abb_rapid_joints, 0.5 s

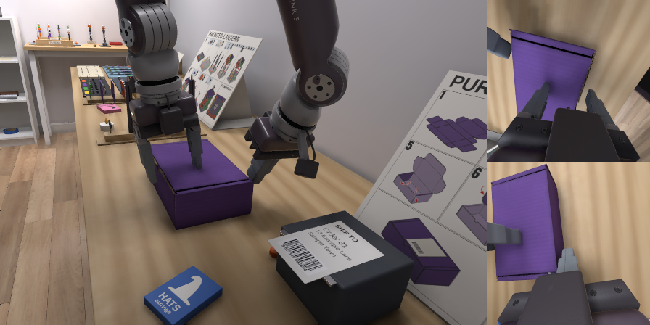R joints 6 85 2 66 44 44 -130, 511 -127 61, -8 50 -86, 99 -3 -11, 0. L joints -42 51 44 70 -34 10 -17, 380 -68 73, 15 0 -99, -99 4 -15, 72. Torso joints 924. Base. Camera 205 -568 318, 49 77 -40, 86 -51 6
T_ROB_R: MoveAbsJ [6.0,85.1,2.4,66.2,44.4,44.3,-130.1], vmax, fine, tool0;
T_ROB_R: g_MoveTo 0.0;
T_ROB_L: MoveAbsJ [-42.0,51.1,44.1,69.7,-33.7,10.3,-17.1], vmax, fine, tool0;
T_ROB_L: g_MoveTo 71.6;
Set_torso [923.5];
Set_base [0.0,0.0,0.0];

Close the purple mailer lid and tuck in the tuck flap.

T_ROB_R: MoveAbsJ [6.0,85.2,2.3,66.1,44.3,44.4,-130.0], vmax, fine, tool0;
T_ROB_L: MoveAbsJ [-42.0,52.1,44.5,68.4,-34.2,10.2,-16.5], vmax, fine, tool0;
T_ROB_L: g_MoveTo 74.8;
Set_base [-0.1,0.0,0.0];
